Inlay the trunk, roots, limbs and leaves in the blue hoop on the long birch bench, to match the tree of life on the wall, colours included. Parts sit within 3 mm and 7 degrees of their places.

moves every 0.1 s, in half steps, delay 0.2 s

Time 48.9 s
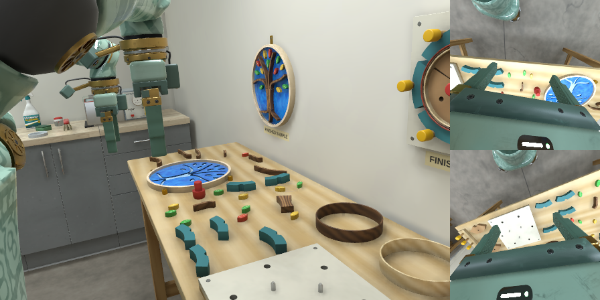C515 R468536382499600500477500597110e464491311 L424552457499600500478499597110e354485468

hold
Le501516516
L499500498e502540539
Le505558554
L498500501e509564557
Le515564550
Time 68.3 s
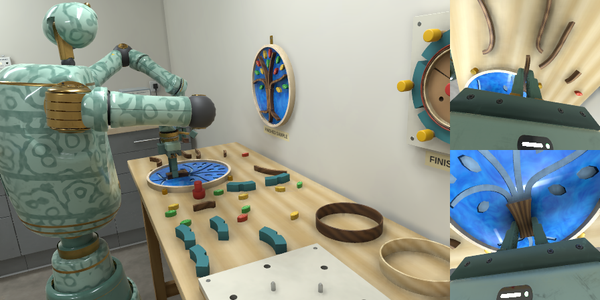C515 R444604544499600500536500407028e477538480 L447583598500600500592500538008e391494630

hold
hold
R500500500
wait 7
R499500498500500500510
R499500498500500500506
hold
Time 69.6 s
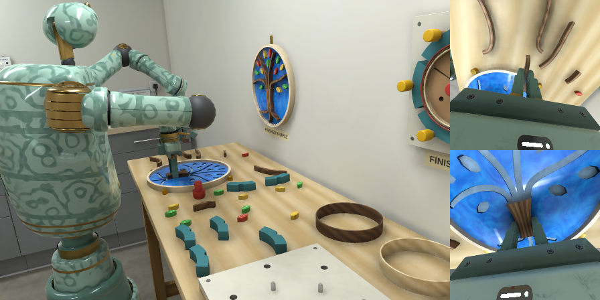C515 R444604544499600500536500407028e477538480 L447583598500600500592500538008e391494630

R500498500
R500492500
R500468500
R501444497
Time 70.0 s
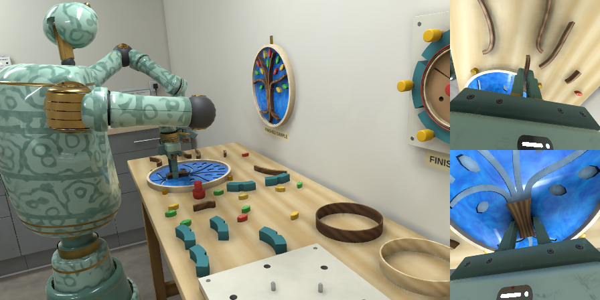C515 R444604544499600500536500407034e477537480 L447583598500600500592500538008e391494630

R506426484
R513426465497498499508
R529444435
R541464407500496500500
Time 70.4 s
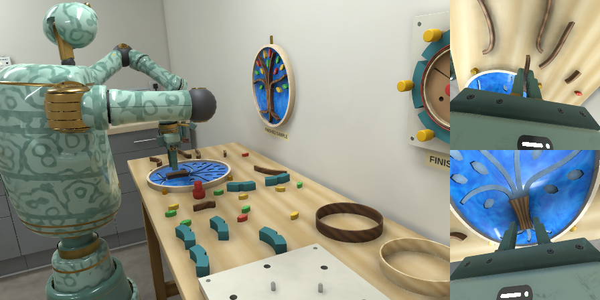C515 R445592542500600500536500407034e479529477 L447583598500600500592500538008e391494630

R549484387500496500500
R554496379500496500500
R556500375497496499500
R556500375497496499500
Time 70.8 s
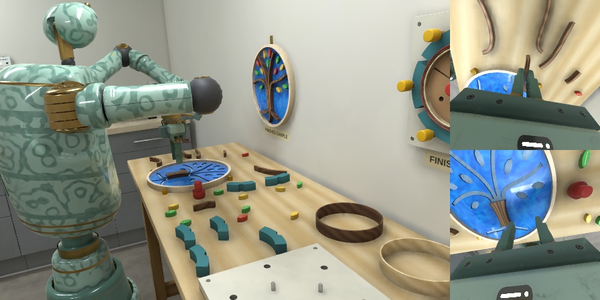C515 R454586522500600500538500408042e483524453 L447583598500600500592500538008e391494630

R555500374497496499500
R554502377498496501500
R552502383498496501500
R543502396499496498500
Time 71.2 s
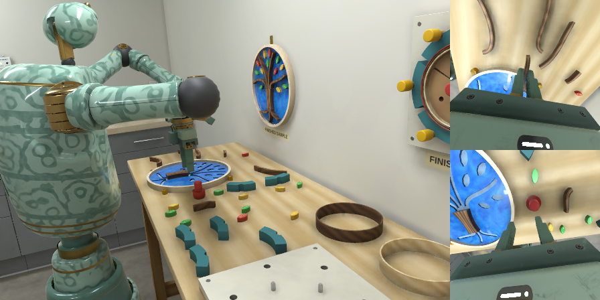C515 R465585497500600500541500409042e478522423 L447583598500600500592500538008e391494630

R532500426
R521500452497498499500
R512500478
hold
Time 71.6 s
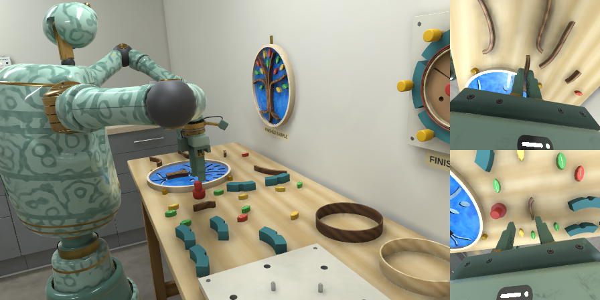C515 R473585478500600500543500410042e469522406 L447583597500600500592500538008e391494630

hold
hold
L497498502
L490492514500496500500
L475482531502488499500
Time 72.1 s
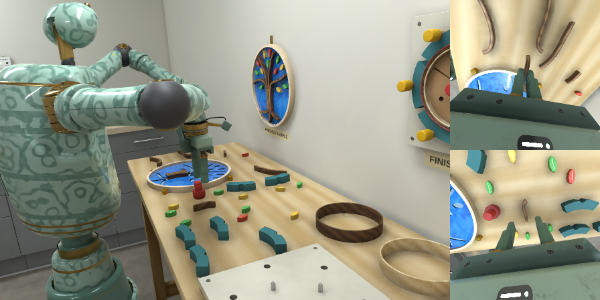C515 R474586477500600499543499410042e469522406 L447583598500600500592500538008e391494630

L460472548503482501500
L445464558503478501500
L432462560503474501500
L425464557503470501500e401496514
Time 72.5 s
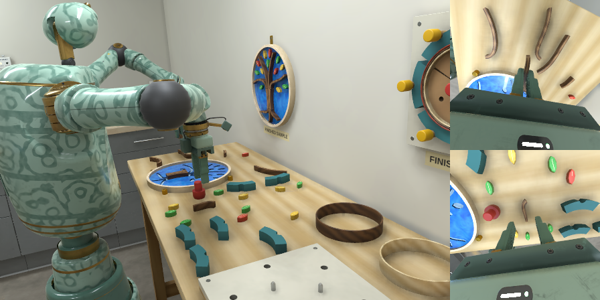C515 R474586477500600499543499410042e469522406 L441579605500600501589500547008e379492633

L421470548504470502500
L421476536504472502500
L425484521504474502500
L432490510504476502500
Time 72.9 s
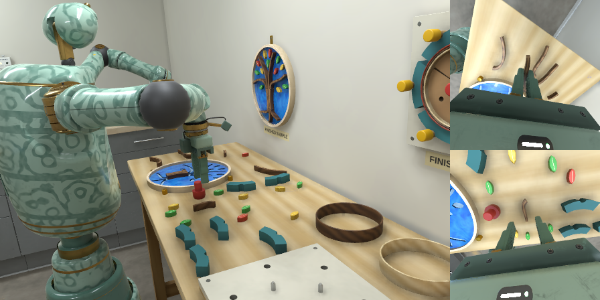C515 R474586477500600499543499410042e469522406 L426572616500600503577498564008e358494636

L442494500505480504500
L452498494505486504500e461518500
L462502490502490503500e469522501
L472504490501492502500e477518501
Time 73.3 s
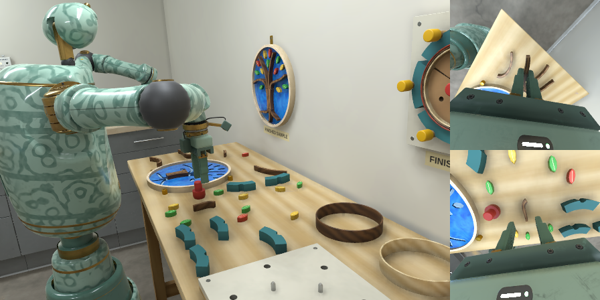C515 R474586477500600499543499410042e469522406 L413570618499600505566496575008e346499636

L483502492e488510501
hold
hold
hold
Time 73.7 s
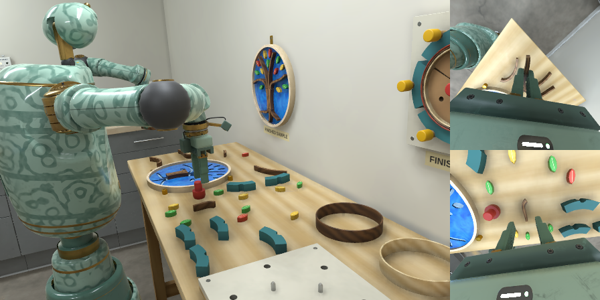C515 R474585477500600499543499410042e469522406 L408571616498600506563496578008e343501637

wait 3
L497500499
L496500501500498500500
L493500504500494500500
L490500507500492500500
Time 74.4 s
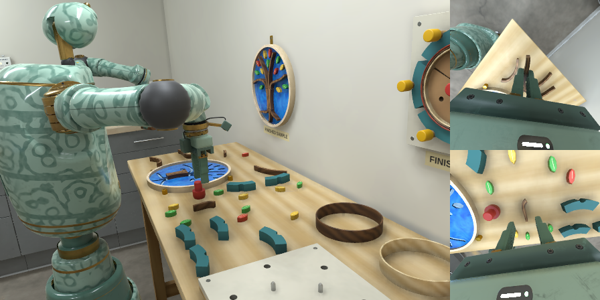C515 R474586477500600499543499410042e469522406 L408571616498600506563496578008e342502637

L486502507500490500500e479522502
L484506506498490501500e478544507
L488508503497490499500e482562510
L493508500e492570510
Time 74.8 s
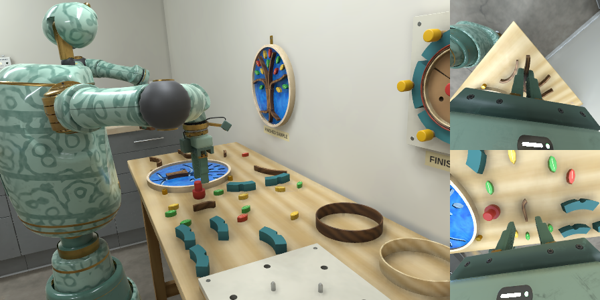C515 R474586477500600499543499410042e469522406 L406571617498600506558496581008e339506637

L498508497500496500500e499564510
L498508494e503552508
L500508493500498500500e504540507
L505508489
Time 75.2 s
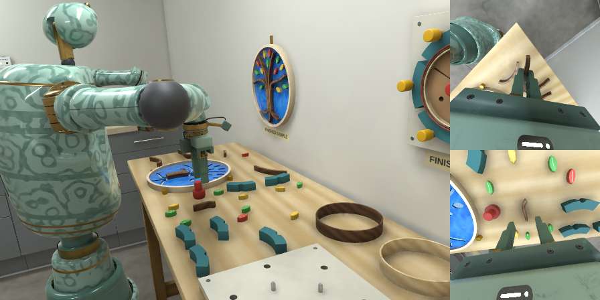C515 R474586477500600499543499410042e469522406 L405573617498600504554497584008e338519639

L507508486498502501500
L510506483498504501500
L513504484497506499500e522524507
L517504482499506498500e522512507
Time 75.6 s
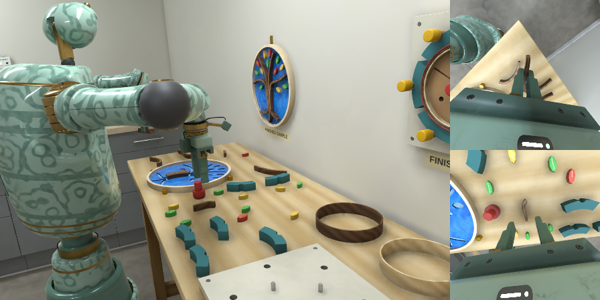C515 R474586477500600499543499410042e469522406 L406575615498600504555498584008e341526640

L518502483499508498500e526504507
L519500482497510499500e529498507
L518498483497512499500e523496506
L517494486499510498500e522494504
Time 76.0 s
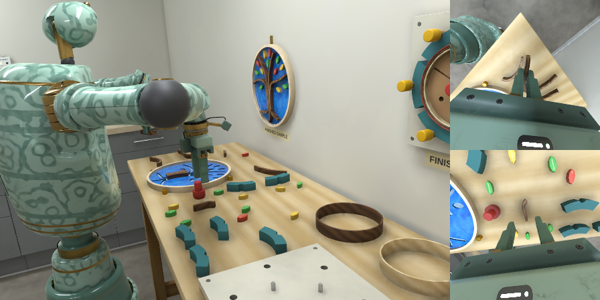C515 R474586477500600499543499410042e469522406 L409576611499600503559499581008e346528641

L514494488500510500500e521490505
L513494491498510501500e519490504
L513492494497510499500e516490502
L511492495497508499500e513492501
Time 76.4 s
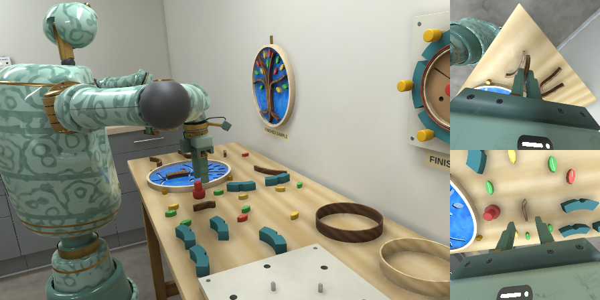C515 R474586477500600499543499410042e469522406 L413575608499600501565500576008e351526642

L507492496e508490502
L505496497500504500500e504492502
L502496499e503494501
hold
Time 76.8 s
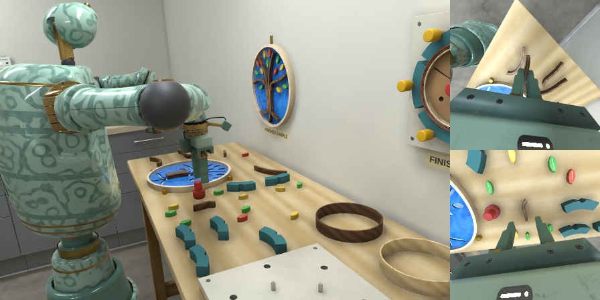C515 R474586477500600499543499410042e469522406 L415574607499600500568501573008e353524642

hold
L500500500
hold
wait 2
L507502488500504500500
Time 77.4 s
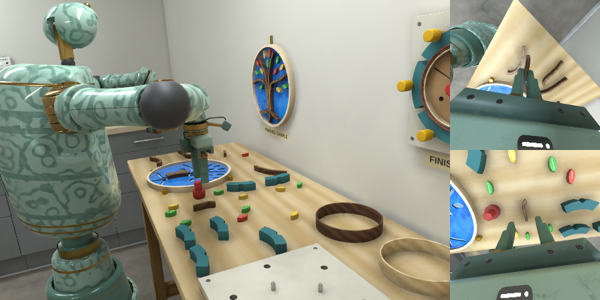C515 R474586477500600499543499410042e469522406 L415574608499600500569501572008e353524642

L517506472500508500500
L534512446500512500500
L545518424499516498500
L549524404499522498500
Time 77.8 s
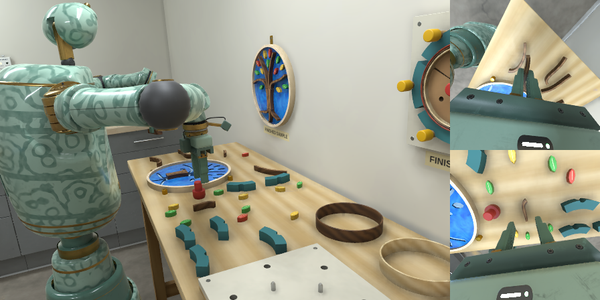C515 R474586477500600499543499410042e469522406 L419575602499600500572501569008e361524643

L546526392499524498500
L537528386499524498500
L526530381499524498500
L516534376498524497500
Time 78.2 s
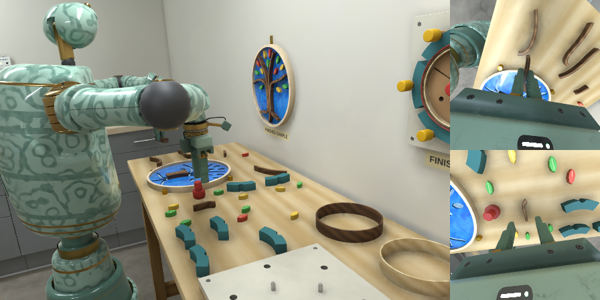C515 R474586477500600499543499410042e469522406 L428580581499600501583500556008e386526639

L505540378496524498500
L498548393497520499500
L496552416497516499500
L497546449499510498500
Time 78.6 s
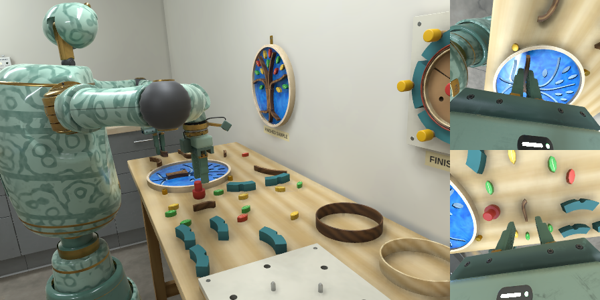C515 R474586477500600499543499410042e469522406 L430589558500600500591500542008e409531626

L497534478
L498518494
hold
L499502498
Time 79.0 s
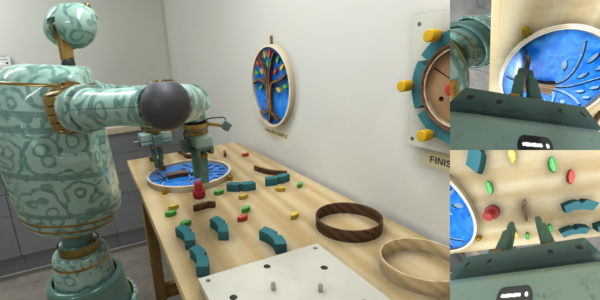C515 R474586477500600499543499410042e469522406 L429596551500600500593500538008e414537621

hold
hold
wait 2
L495502503
L492508506501498502500
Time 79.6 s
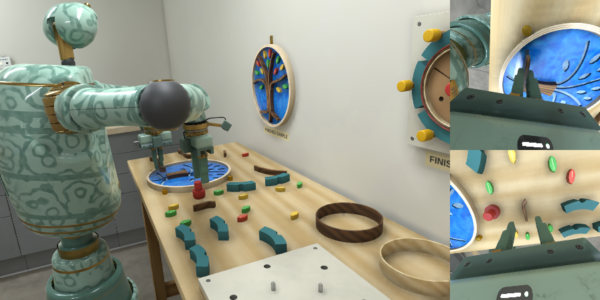C515 R474586477500600499543499410042e469522406 L429596551500600500592500538008e414537621

L491512504
L496516501
L500518500
L503518501
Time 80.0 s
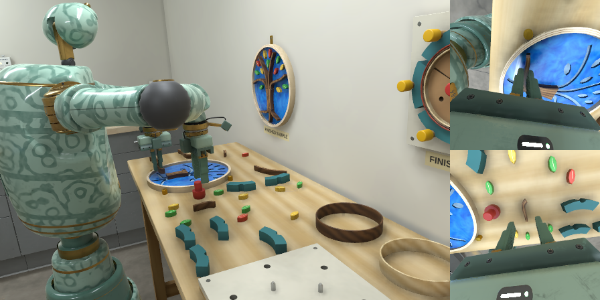C515 R474586477500600499543499410042e469522406 L428599551500600500592500539008e414539621

L501520502
L501520502
L498512501
Le496510501
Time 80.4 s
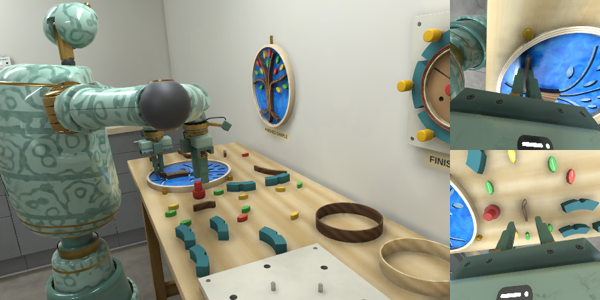C515 R474586477500600499543499410042e469522406 L429603552500600500592500539008e413542621

hold
hold
L498502501500500500510
L498502501500500500506
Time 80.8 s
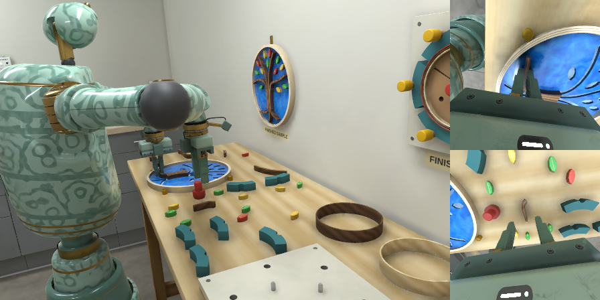C515 R474586477500600499543499410042e469522406 L429603552500600500592500539008e412543621

L500496500
L500474500
L503448501
L511432509500502500500
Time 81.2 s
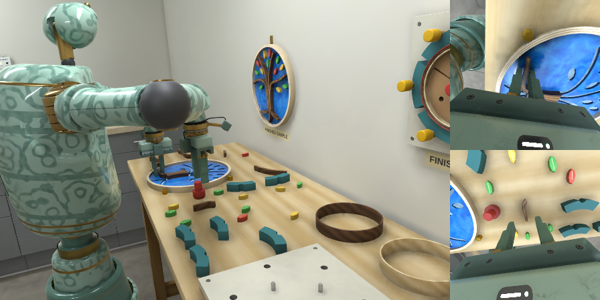C515 R474586477500600499543499410042e469522406 L429602552500600500592500539014e413542621

L526432524500506500528
L550448549500512500500
L573466569500516500500e469490526
L589484585501520502500e470508523
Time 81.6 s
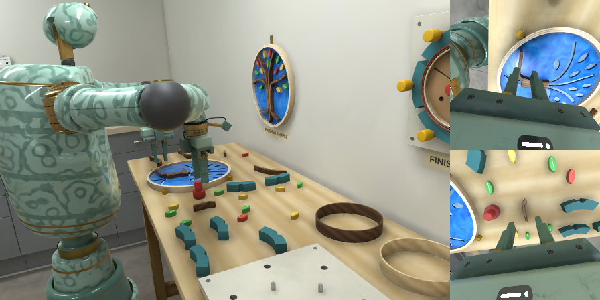C515 R474586477500600499543499410042e469522406 L434589557500600500594500535042e411532625

L597496594500522500500
L601500596502522499500
L600502594502522499500
L601500593501524497500
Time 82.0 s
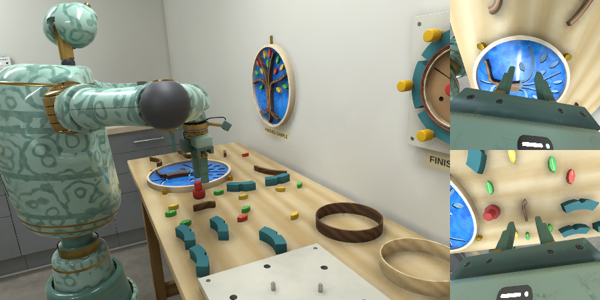C515 R474586477500600499543499410042e469522406 L454587575499600500598501521042e406534628

L602502595501524497500
L601510596501524497500
L596518589502522499500
L579534575502518499500
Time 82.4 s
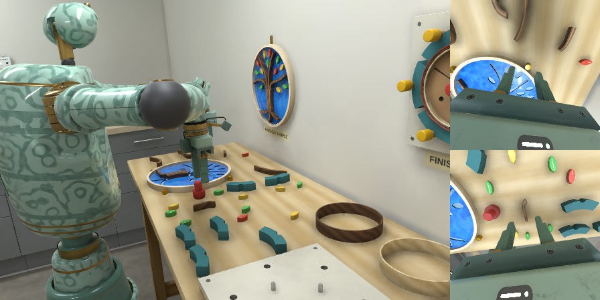C515 R474586477500600499543499410042e469522406 L475587595500600499600500503042e410537625

L561544558503514498500
L536544536502508496500
L518532517502504496500
L507518503
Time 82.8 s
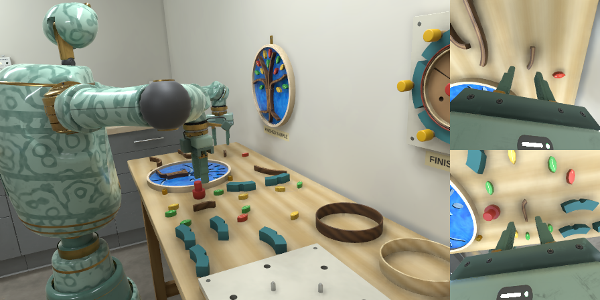C515 R474586477500600499543499410042e469522406 L489595607500600499600500493042e417541617

L502508499
hold
hold
hold
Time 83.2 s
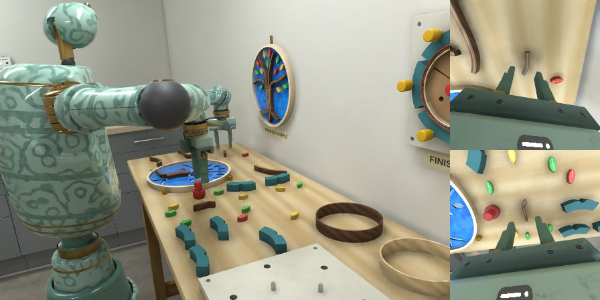C515 R474586477500600499543499410042e469522406 L490597608501600500600499492042e418543616

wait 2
L501510502500498500482
L503522505
L502528503
L501528502
L499522498500498500500
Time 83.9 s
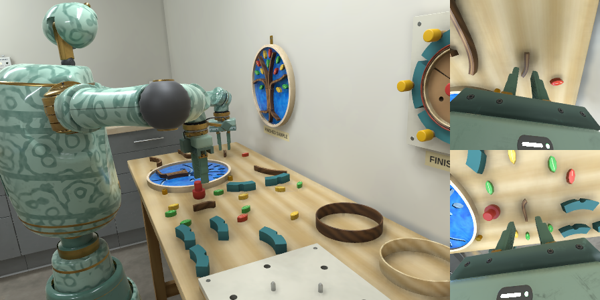C515 R474586477500600499543499410042e469522406 L490600609501600500600499493024e418544615

L500514500
hold
hold
hold
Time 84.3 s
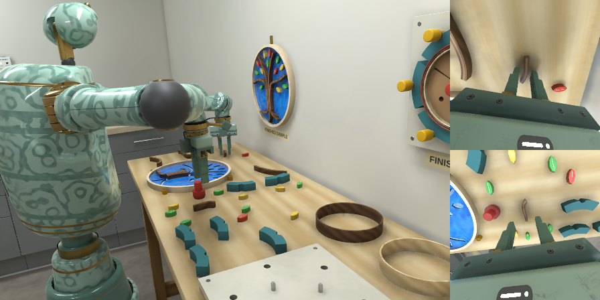C515 R474586477500600499543499410042e469522406 L490604608501600500600499494024e418546614

L497500499500500500476
hold
hold
hold
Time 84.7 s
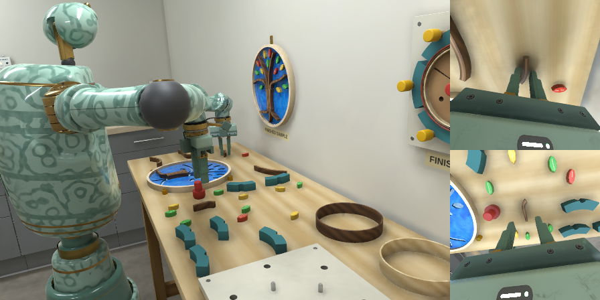C515 R474586477500600499543499410042e469522406 L490604608501600500600499494008e418546614

R497506499 L500484500
R497518499 L500458500
R497532499500498500500 L494434494500504500500
R494546499501496502500 L484422484500510500500
R493548500 L467432462500520500500
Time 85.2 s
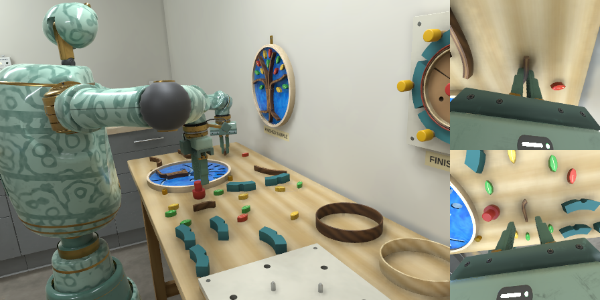C515 R474588477500600499543499410042e469523406 L490599608501600500600499494008e418543616

R494540499 L447452439500534500500
R497526499 L429472420498544501500
L416488407499552503500
L411498401499554503500
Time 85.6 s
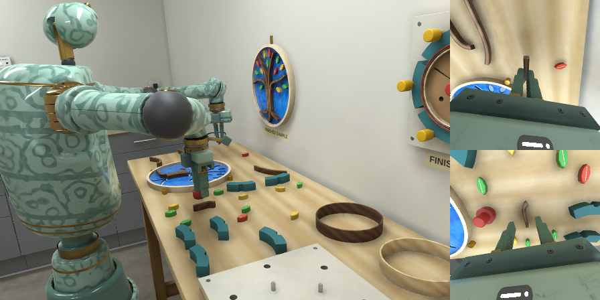C515 R473597477499600499545500411042e469527406 L482587599502600501597499476008e413539622

L410500399499556503500
L410500399498556501500
L410500399498556501500
L410500399498554501500
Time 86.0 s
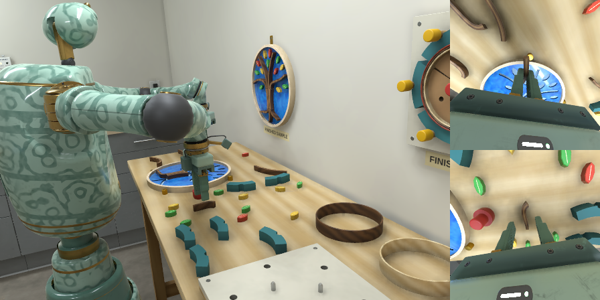C515 R473598477499600499545500411042e469528407 L464586579501600501581500441008e409540625

L409500397499556503500
L411504396499556503500e534514465
L412510398498554501500e540522456
L419522408498548501500e538530453
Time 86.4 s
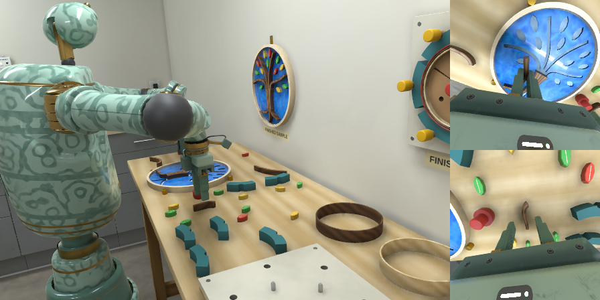C515 R473598477499600499545500411042e469527407 L446587559501600500552500415008e414541621

L433536425498542501500e530540451
L453540448498528501500e515544461
L474536472500516500500
L488524489
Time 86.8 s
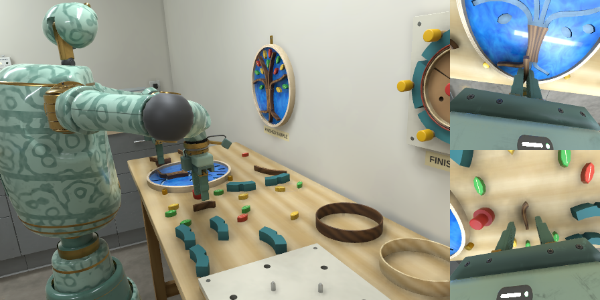C515 R473598477499600499545500411042e469528407 L431592542500600500522500402008e420549611

hold
L500502500
L500500500
hold
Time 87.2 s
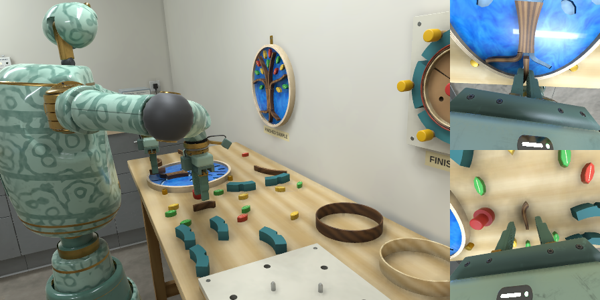C515 R473598477499600499545500411042e469528407 L428596539500600500518500402008e419552610

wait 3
R497508499500498500482 L500504500
R496518498 L501508497498502501500
R498522497 L501512497
R499522498 L500514500
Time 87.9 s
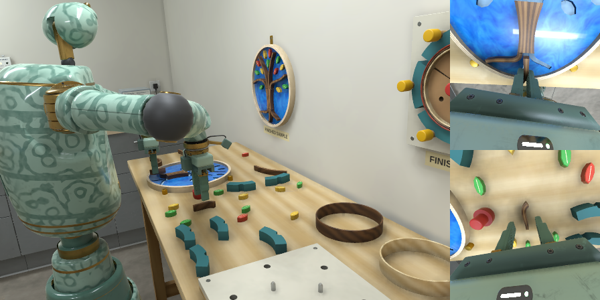C515 R472599477499600499546500411024e469528407 L428597539500600500518500402008e419553610

R500520500 L499518503
R498518501 L501520504
R498514501 L501520504
R500508500 L499520503
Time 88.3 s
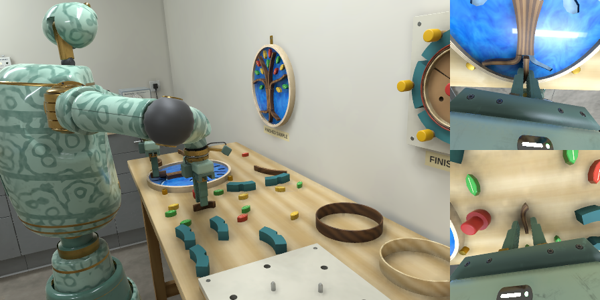C515 R472604476499600499546500411024e469530407 L428601539499600499517499402008e417556610

R500504500
L500504500502500499500
hold
hold
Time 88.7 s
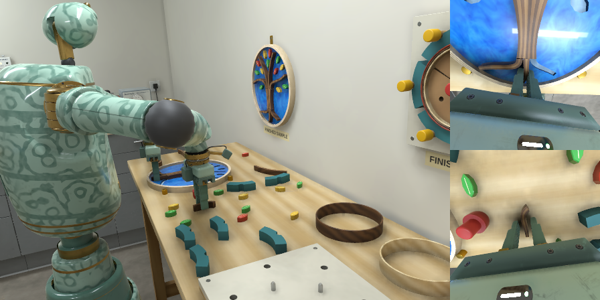C515 R472606476499600499546500411024e469531407 L429603540500600499517499402009e416558610

L500500500
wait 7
R500498500500500500476 L500500500500500500510
L500500500500500500506
hold
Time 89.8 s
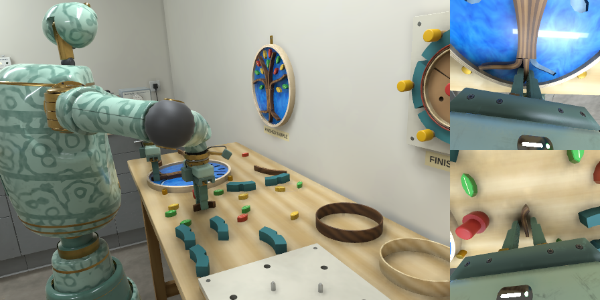C515 R472605476499600499546500411023e469531407 L429603540500600500517500401010e416558610

hold
hold
R499482498 L497484499
R497454499 L499462498
